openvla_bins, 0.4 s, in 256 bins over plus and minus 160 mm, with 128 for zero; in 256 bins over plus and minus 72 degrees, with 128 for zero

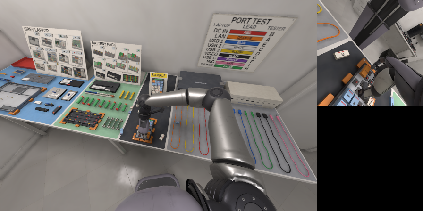R -65 152 605, 3 49 87, -19 86 -48, 28, tips 13 11 91, 13 67 92, 6 37 58, -9 34 51. Base. Head -8 52. Camera 606, 0 -61 -79

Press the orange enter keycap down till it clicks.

128 128 128 128 128 128 77 128 131 128 128 125 128 128 128 130 128 128 129 128 128 128 128 128
